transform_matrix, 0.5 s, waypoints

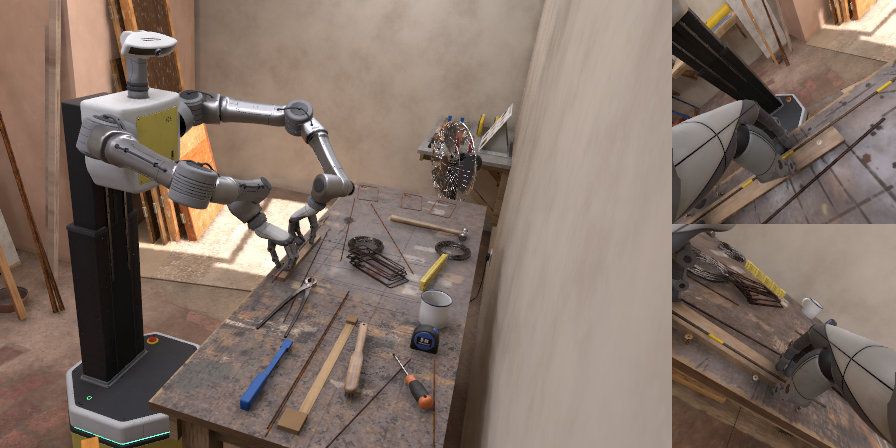R 594 -34 30, 18 1 -98, 98 0 18, 19, tips 16 33 134, 25 68 135, 6 69 135, -11 69 131. L 592 167 28, 20 1 -98, 98 -3 20, 19, tips 15 -32 135, 25 -67 136, 7 -67 135, -11 -67 131. Base. Camera 1155 -1468 865, -25 88 -41, 95 31 9
right matrix: -0.004 0.985 0.175 0.594 1.000 0.003 0.005 -0.034 0.005 0.175 -0.985 0.030; gripper: 0.019; thumb: 0.016 0.033 0.134; index: 0.025 0.068 0.135; middle: 0.006 0.069 0.135; ring: -0.011 0.069 0.131
left matrix: 0.028 0.979 0.200 0.592 0.999 -0.031 0.013 0.167 0.019 0.200 -0.980 0.028; gripper: 0.019; thumb: 0.015 -0.032 0.135; index: 0.025 -0.067 0.136; middle: 0.007 -0.067 0.135; ring: -0.011 -0.067 0.131
base: 0.000 0.000 0.000

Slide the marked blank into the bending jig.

right matrix: -0.004 0.985 0.175 0.594 1.000 0.003 0.005 -0.034 0.004 0.175 -0.985 0.030; thumb: 0.015 0.033 0.134; index: 0.025 0.069 0.135; ring: -0.012 0.069 0.131
left matrix: 0.004 0.967 0.254 0.591 1.000 -0.003 -0.003 0.165 -0.003 0.254 -0.967 0.027; gripper: 0.018; thumb: 0.016 -0.034 0.135
